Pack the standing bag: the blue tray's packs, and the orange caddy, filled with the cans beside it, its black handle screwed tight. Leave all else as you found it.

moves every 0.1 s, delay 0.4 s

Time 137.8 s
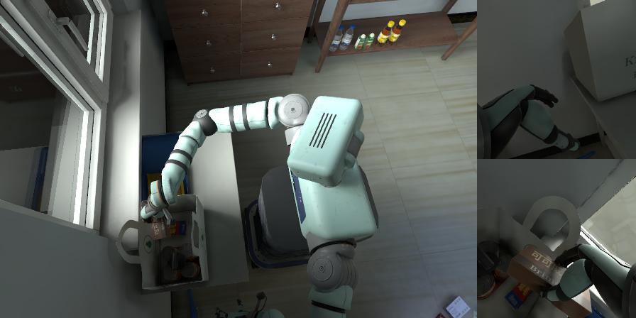C568 R431748298518598491402517486041t512512605i518566606m503566606e473716374 L491801225466587537591521535072t513503605i518418606m503419605e541706182

R501507501499500501500
R501518501499501501500
R502530501498501502500
R501540500498501502500
R500544501498501502500
R500545502498502503500
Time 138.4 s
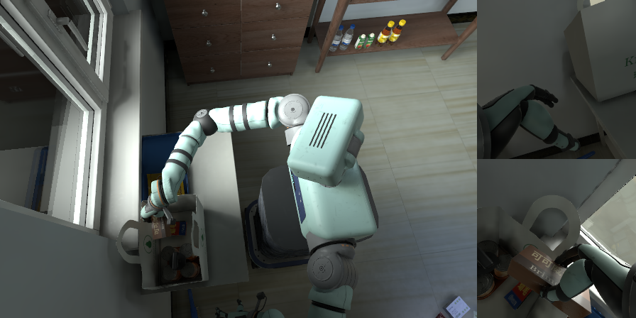C568 R431751298517598490402516487041t512512605i518566606m503566606e474719375 L491801225466587537591521535072t513503605i518418606m503419605e541706182

R501544502
R501542502499501502500
R501538501
R501533501
R501525501499500500500
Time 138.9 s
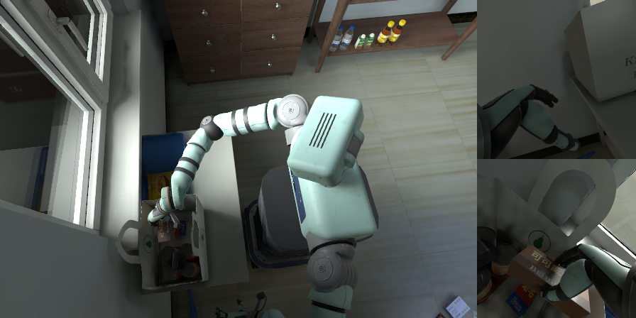C568 R431775298514598487401512489041t512512605i518566606m503566606e480732375 L491801225467587537592521535072t513503605i518418606m503419605e541706182

R501518501
R501513502
R501509501
R501504501
hold
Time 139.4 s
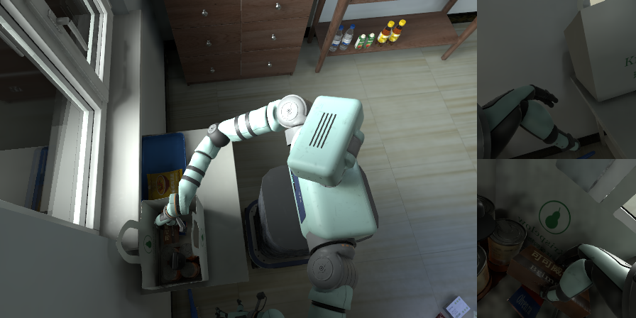C568 R431793298513598486401511489041t512512605i518566606m503566606e484739373 L491801225467587537591521535072t513503605i518418606m503419605e541706182

hold
hold
Rt501500500i500501500m500500499
R501497501t500492501i500509501m500508500
R501496501t500484500i500514501m500517500
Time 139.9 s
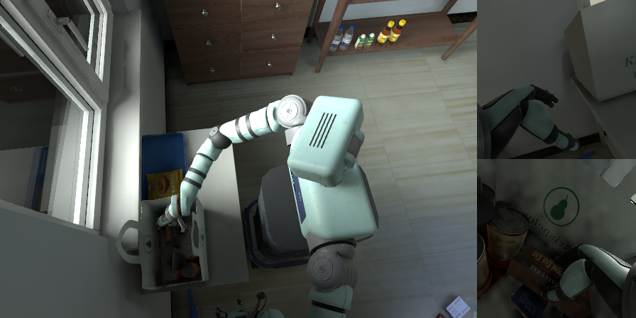C568 R431797298513598485401511489041t512512605i518566606m503566606e485740372 L491801225466587537591521535072t513503605i518418606m503419605e541706182

R500494501t500482499i500515500m500518500
R500486501t501487498i500512498m500513499
R501476501e493490504
R501466501
R501460501t500499500
R501458500
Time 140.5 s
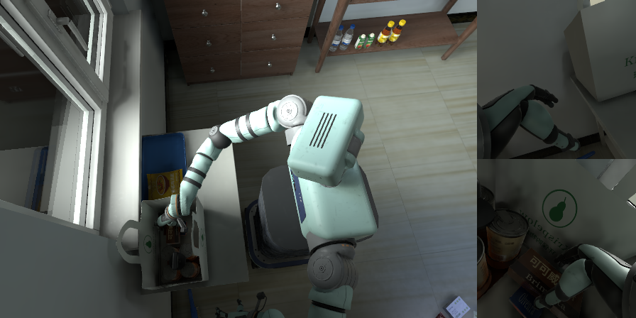C568 R431795298513598485401511489076t513495605i518583606m503584606e484739373 L491801225466587537591521535072t513503605i518418606m503419605e541706182

R501459502
R502461507t500501500
R503465515501499500500
R503464526501495501500
R502463534501491502500e498481535
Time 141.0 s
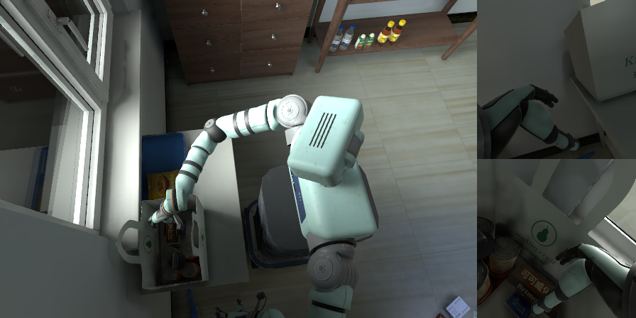C568 R431774298512598485401511489081t513492604i518586605m503586605e480732376 L491801225466587537591521535072t513503605i518418606m503419605e541706182

R501463537501487503500
R499465537502484504500
R497470534502482504500
R496475529502482504500
R495481525503483504500
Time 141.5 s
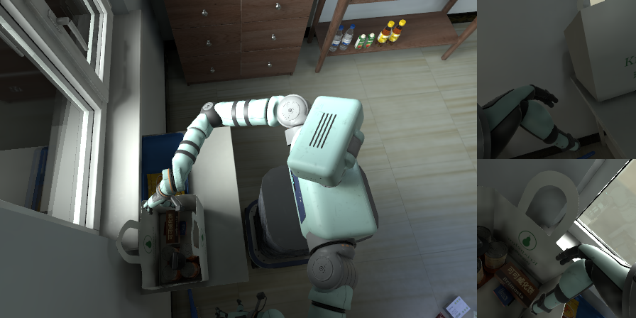C568 R432755312510599488403507477081t513493604i518586605m503586605e478723391 L491801225466587537591521535072t513503605i518418606m503419605e541706182

R494487522502483505500
R493493518502483505500
R493498516502483504500
R493504514502483504500
R492509511502483505500
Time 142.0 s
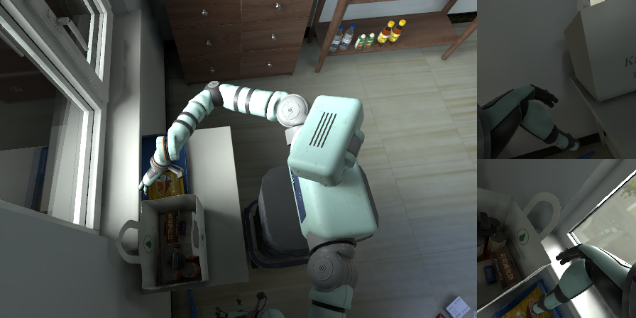C568 R429743327504600495416500446081t513493604i518586605m503586605e482717405 L491801225466587537592521535072t513503605i518418606m503419605e541706182

R493513509502483505500
R494517509502483505500
R495521509502483505500
R496524508502482505500
R496528508502482505500
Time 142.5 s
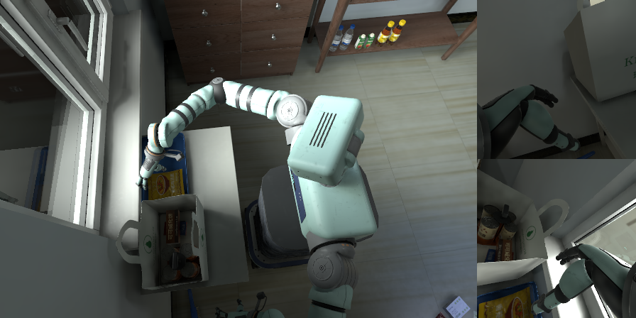C568 R424746334496600499438497422081t513493604i518586605m503586605e484720408 L491801225467587537592521535072t513503605i518418606m503419605e541706182

R497531508502483506500
R498534509503483506500
R500537511503483505500
R501540512502483505500
R502542513502483505500
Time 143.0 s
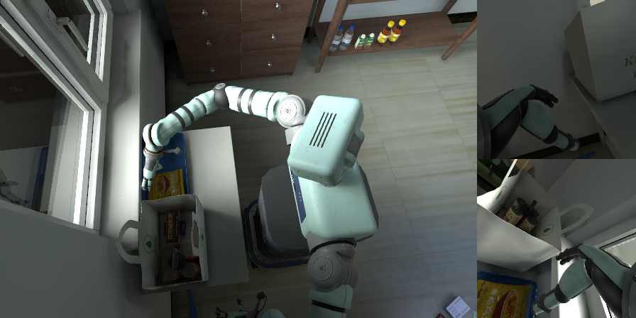C568 R421761338487599499468495405081t513493604i518586605m503586605e487728407 L491801225467587537592521535072t513503605i518418606m503419605e541706182

R502543514502484505500
R502542514502485505500
R502537511502487504500
R501530508502490503500
R499521505501494502500
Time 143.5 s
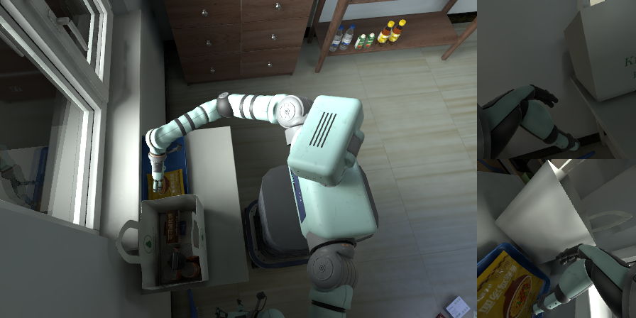C568 R420785345479598497500497400081t513493604i518586605m503586605e491738403 L491801226467587537592521535072t513503605i518418606m503419605e541706182

R499513503
R500505502501500501500
hold
hold
hold
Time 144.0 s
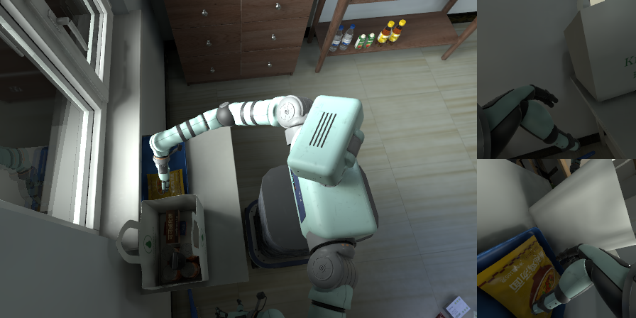C568 R420800349475597495516499401081t513493604i518586605m503586605e491742397 L491801225467587537592521535072t513503605i518418606m503419605e541706182

hold
hold
R501498499
hold
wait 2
Rt500499500i500501500
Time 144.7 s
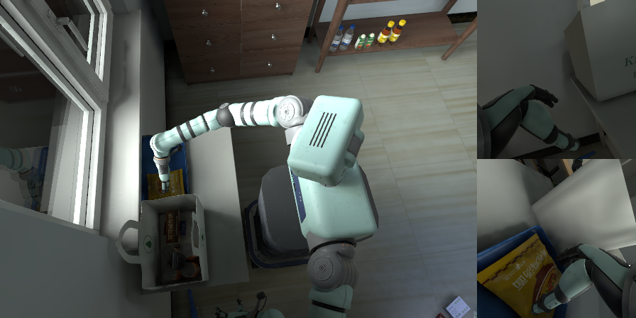C568 R420801349474597496516500401081t513493604i518586605m503586605e491742397 L491801225467587537592521535072t513503605i518418606m503419605e541706182

Rt500493498i500508497m500504499
Rt498485493i500516491m500513494
Rt499481488i500517489m500517491
Rt500483488i500516489m500517490
Rt500490491i500511491m500512492
Rt500495495i500506495m500509494
hold
Rt501499499
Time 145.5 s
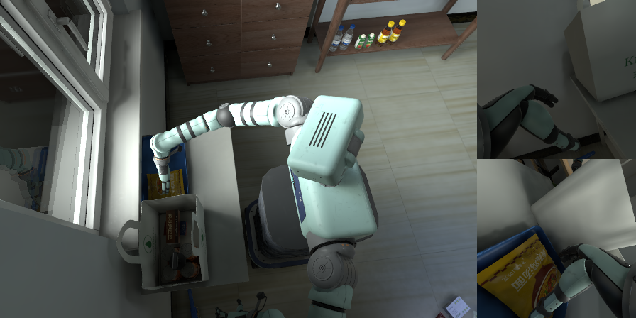C568 R420801348474597496516500401081t512474594i518604595m503602597e491742396 L491801225466587537591521535072t513503605i518418606m503419605e541706182

R499503500t501499499
R497511499
R495517499500499500500
R495519499
R497517501500500500500
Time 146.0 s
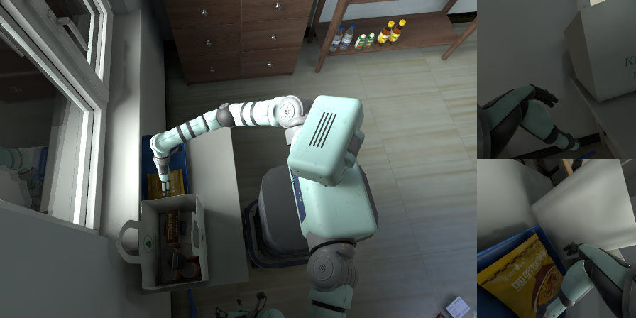C568 R419801348474597496516500401081t512469589i518610590m503611591e491743396 L491801225466587537591521535072t513503605i518418606m503419605e541706182

R499512505
R500506508
R500501510
R500498509
R501498505
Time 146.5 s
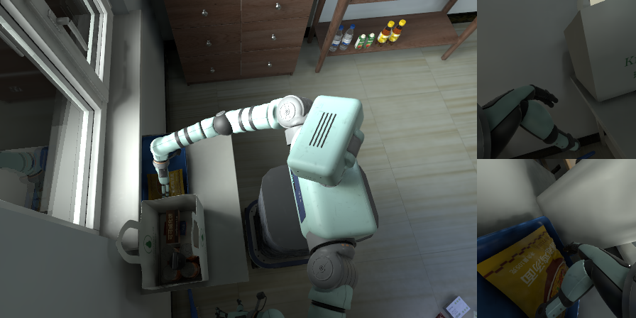C568 R417811348475597495516500401081t513469589i518610590m503611591e488742386 L491801225467587537592521535072t513503605i518418606m503419605e541706182

hold
hold
hold
hold
R504497496500499500500
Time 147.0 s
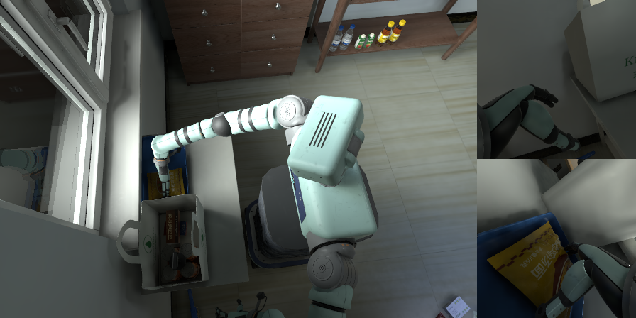C568 R416812352475597496516500401081t513469589i518610589m503611591e487742386 L491801225466587537591521535072t513503605i518418606m503419605e541706182

R506497491500498500500
R505502493
R503507496
R501508499
R501506500
R501503500
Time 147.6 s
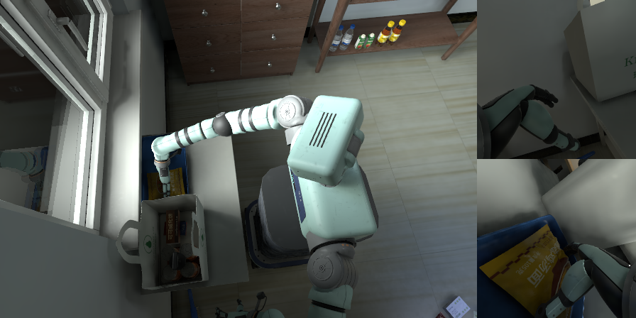C568 R418812349475597496518500402081t513469589i518610590m503611591e488743386 L491801226466587537591521535072t513503605i518418606m503419605e541706182

hold
hold
hold
hold
hold
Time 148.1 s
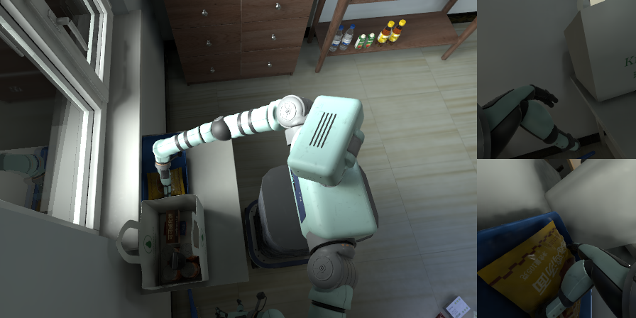C568 R418816349475597496518500402081t513468589i518610590m503611591e487742381 L491801225466587537591521535072t513503605i518418606m503419605e541706182

hold
R503498501t500501501
hold
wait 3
Rt500505505i500494505m500493505
R501496500t500510509i500489509m500488509
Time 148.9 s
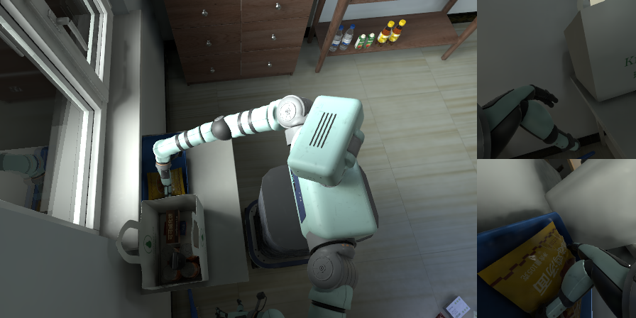C568 R418816349475597496518500402081t512469589i518610590m503611591e487742382 L491801225466587537591521535072t513503605i518418606m503419605e541706182

R501495501t500511509i500488509m500487509
R502496501t500509506i500487508m500488508
R502496501t500506503i500486508m500487507
R501496501t500505502i500487507m500487505
R501496501t500506503i500493504m500493503
R501497501t500508504i500492503m500494501
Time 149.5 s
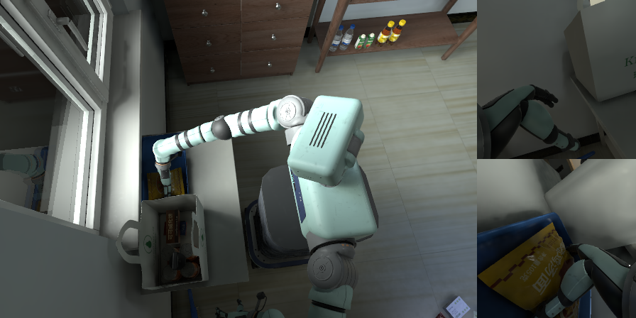C568 R418815349475597496518500402081t512477597i518601598m503600600e488743383 L491801225466587537591521535072t513503605i518418606m503419605e541706182

R501497501t500509504m500496500
Rt500509504
R502497501t500506502
Rt500506502
R501497500t500506502
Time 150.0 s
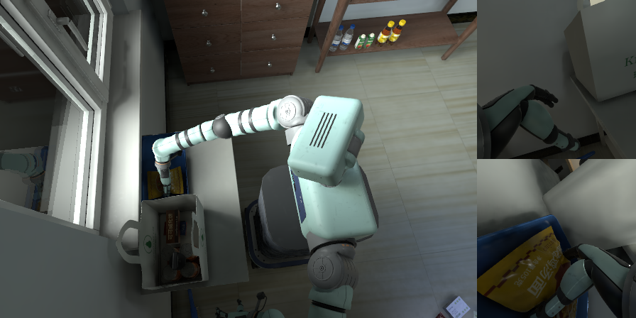C568 R418814349475597495518500402081t512483600i518590604m503589605e488743385 L491801225467587537592521535072t513503605i518418606m503419605e541706182

Rt500506502m500496501
Rt500510503i500496501m500494501
hold
Rt500509502i500496501
R501496501t500507502i500496501m500495500
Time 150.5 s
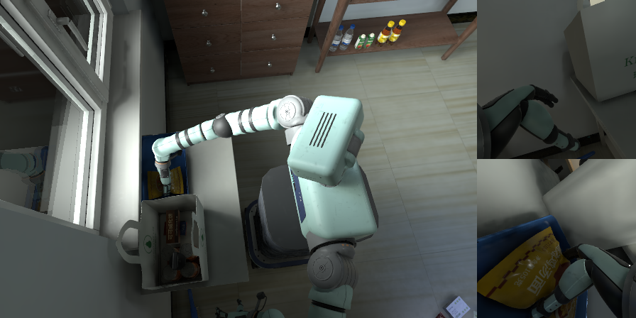C568 R418813349475597496518500402081t512489603i518588605m503587605e488743385 L491801225466587537591521535072t513503605i518418606m503419605e541706182

R501488501t500504501i500498501
R502479501t500502501
R503472501m500498500
R505467503501501499500t500501500i500499500
R513463507502502498500
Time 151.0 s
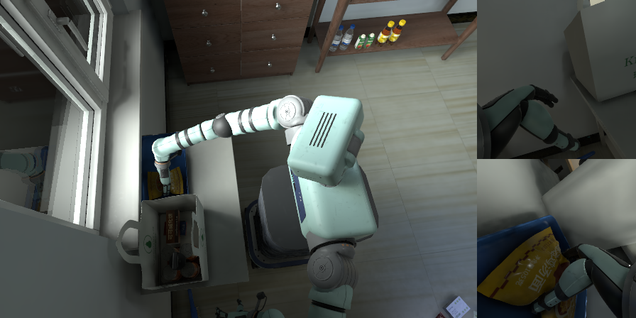C568 R418812349475597496518500402076t513494605i518584606m503582605e489743387 L491801225467587537592521535072t513503605i518418606m503419605e541706182

R522461511503503497500i500501500
R527459514504504496500t500502500
R527456515504504496500t500502501e508479536
R523453513504504495500
R519451510504504495500
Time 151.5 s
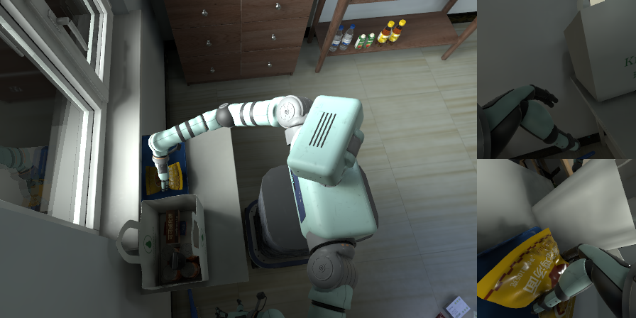C568 R422795351476597499516503401077t513492604i517582606m503581605e493741403 L491801225467587537592521535072t513503605i518418606m503419605e541706182

R515450503505505495500
R510450495505505495500
R505453484505504495500
R501459472504504495500
R499467462503504496500t499500500i500501500m500505500
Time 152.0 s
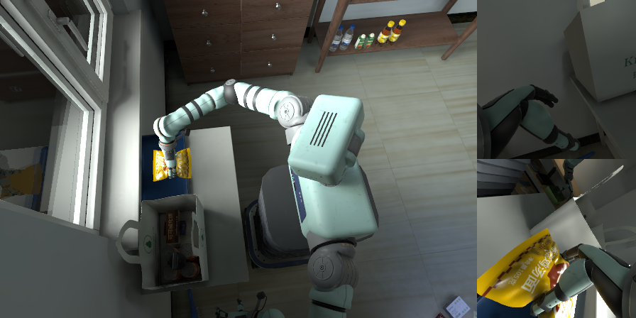C568 R434771357483598510508511401079t513492604i517584606m503581605e495727419 L491801226466587537591521535072t513503605i518418606m503419605e541706182

R498474455502502498500
R499480451501501499500t500499500
R501485450
R503488449
R504491449
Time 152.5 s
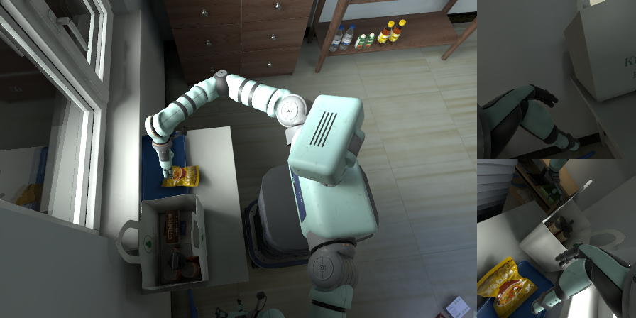C568 R436750343492598519501519402078t513494605i517585606m503583605e483714409 L491801226467587537591521535072t513503605i518418606m503419605e541706182

R505494451
R505496454
R505499462
R506502472
R504506485
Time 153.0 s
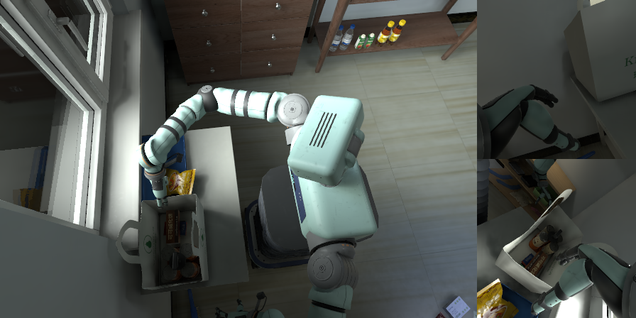C568 R437743315493598520500520402080t513493604i518585606m503586605e474710388 L491801225467587537591521535072t513503605i518418606m503419605e541706182

R502509496
R501506502
R501501502
hold
hold
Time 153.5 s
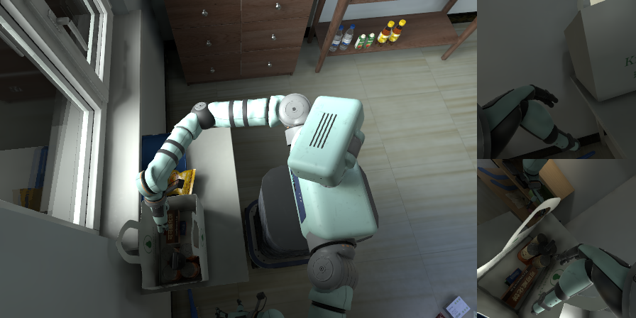C568 R439745299493598520500520402080t513493604i518585606m503586605e472711377 L491801225466587537591521535072t513503605i518418606m503419605e541706182

R499499513498502499500t500497499i500503499m500503500
R497500527497503497500t500492496i500509496m500509497
R496501541495504496500t500486494i500515492m500514494e508511533
R494503551494505496500t501484491i500516490m500515491e512513541
R494506555494506495500t499486492i500513491m500511493e515511542
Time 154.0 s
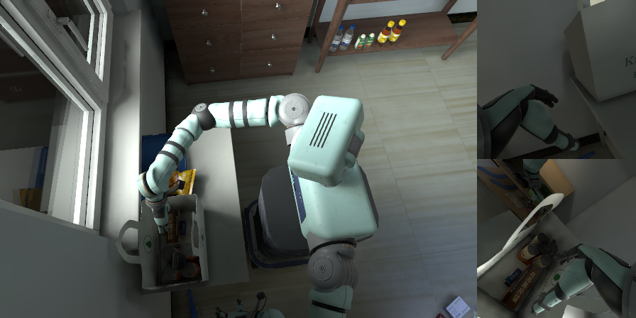C568 R438747301493598518499518402081t513493604i518586605m503586605e473712379 L491801225466587537591521535072t513503605i518418606m503419605e541706182

R495508555495506495500t498492494i500508494m500508494e517510539
R496513553495505495500t499496496
R496520550496505496500
R496530541498503498500t501499499
R498539531499501499500
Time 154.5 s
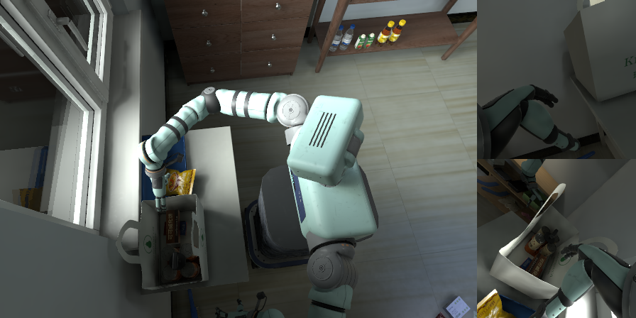C568 R435750327503600508491508401081t512474595i518605594m503604596e480718401 L491800226466587537591521535072t513503605i518418606m503419605e541706182

R499546520
R499550512
R499551506
R500548502
R501541501
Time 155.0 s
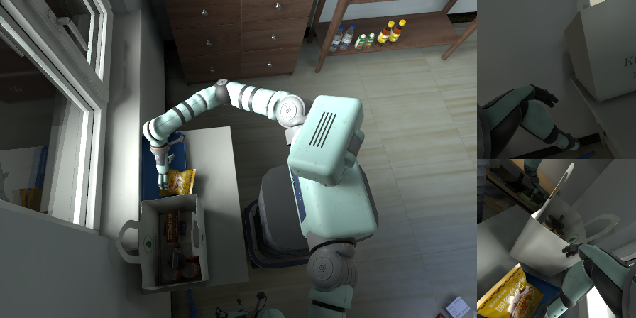C568 R433769347507600503487504401081t513472593i518606593m503606594e490728411 L491800226467587537592521535072t513503605i518418606m503419605e541706182

R501533500
R501523500
R501514500
R501506500
hold
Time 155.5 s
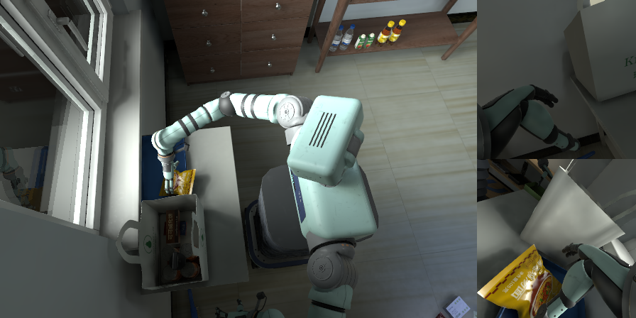C568 R433794348507600503487504401081t513472593i518606593m503606594e493739405 L491801226467587537592521535072t513503605i518418606m503419605e541706182

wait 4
R500498500
R499498500
hold
hold
hold
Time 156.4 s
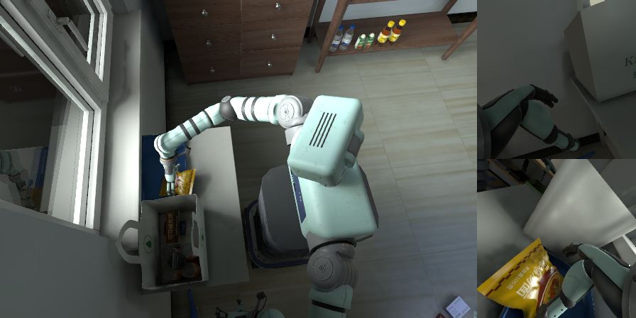C568 R433798348507600504487505401081t513472593i518606593m503606594e493741404 L491801225467587537591521535072t513503605i518418606m503419605e541706182

R502507502500500501500t500497497i500504497m500504497
R502516502499500503500
R501519502499500503500t500497497
R501519502499500503500
R501517502
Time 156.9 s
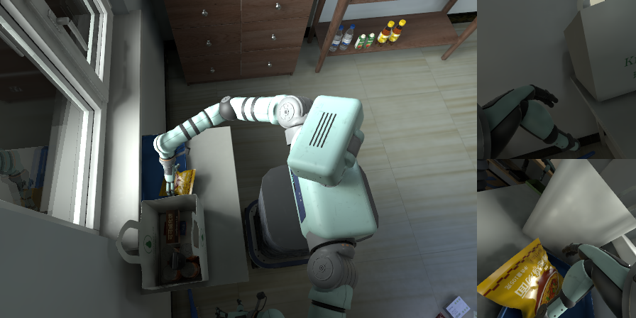C568 R433799348506600504487504401081t513472592i518607593m503607594e494741403 L491801225466587537591521535072t513503605i518418606m503419605e541706182

R501514502
R501511501500500501500t500500499
R501509500
R501505500
hold
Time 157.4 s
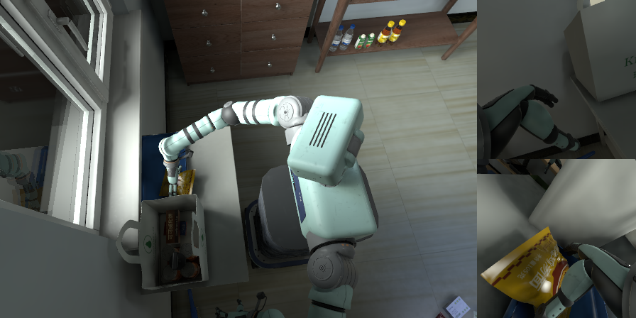C568 R432810349503600502487502401081t513469590i518610590m503610591e496746400 L491801225467587537591521535072t513503605i518418606m503419605e541706182

hold
R501498501
Rt500502503i500496503m500497502
Rt500508507i500490507m500491506
R501497500t500512509i500487509m500488509
Rt500510508i500488509m500488509
R500497501t500507505i500489508m500489508
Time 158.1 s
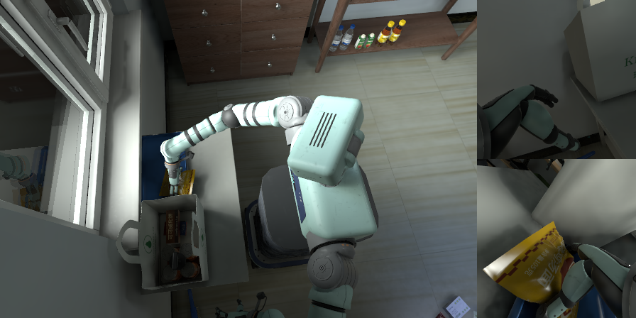C568 R433813349502600502487502401081t513469589i518610590m503610591e496747398 L491801225466587537591521535072t513503605i518418606m503419605e541706182

Ri500488507m500488506
R501497500t500505502i500484504m500487503
Rt500506503i500486503m500487501
R501498501t500509504m500494500
R501497501t500508504m500494501
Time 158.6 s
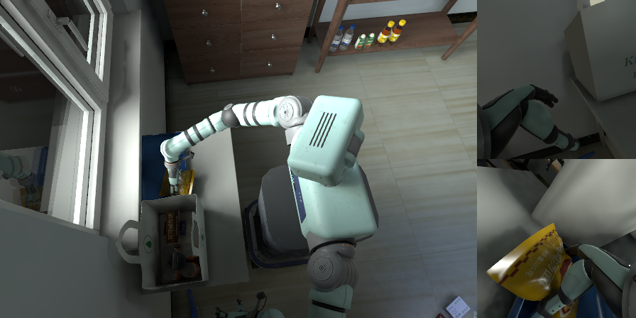C568 R432812349502600502486502401081t513481599i518593602m503593604e496747399 L491801225466587537591521535072t513503605i518418606m503419605e541706182

Rt500511503
Rt500512502
R501498501t500503501i500496501m500499500
R501497501t500508503i500489501m500494500
Rt500508503m500493500
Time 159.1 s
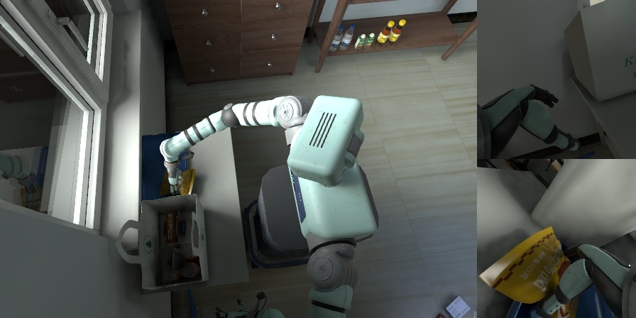C568 R432811349502600502487502401081t513487602i517582605m503582605e496746399 L491801225467587537592521535072t513503605i518418606m503419605e541706182

R501498500i500490500
R501498500t500508502
hold
R501498501t500506501i500496500m500497500
hold
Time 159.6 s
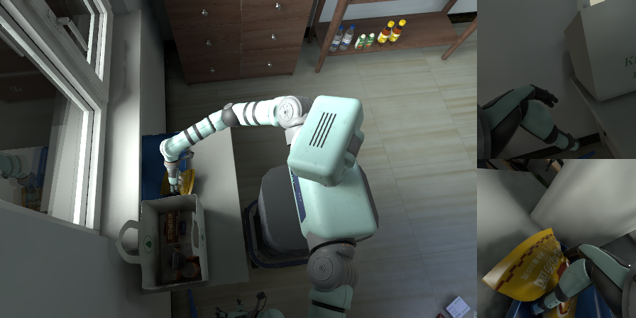C568 R432811349502600502487502401069t513495605i517575606m503577606e496746399 L491801225467587537591521535072t513503605i518418606m503419605e541706182

Rt500504501i500497500
Rt500502500i500498500
R501497500t500501500i500499500
R501491501t500500499m500499500
R501485502
R501482502t499500500i500499500
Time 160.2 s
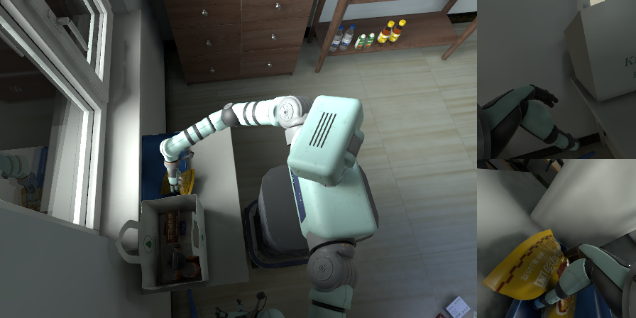C568 R432811349502600502487502401063t513498606i517572606m503575606e496746399 L491801225467587537591521535072t513503605i518418606m503419605e541706182

R500481502
R500481502t500502501
R501482502
R501483502
R501486502t500502500
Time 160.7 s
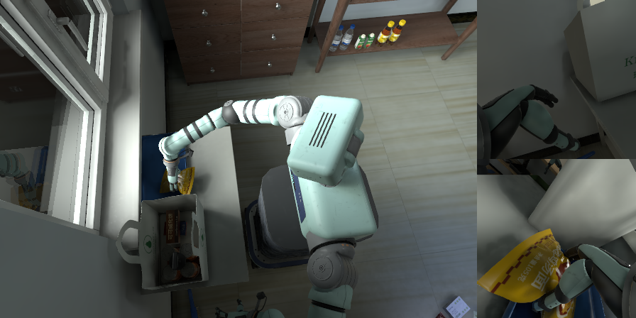C568 R432805350502600502486503401066t513495604i517572605m503575606e496744403 L491801226466587537591521535072t513503605i518418606m503419605e541706182

R501491502
hold
hold
hold
hold
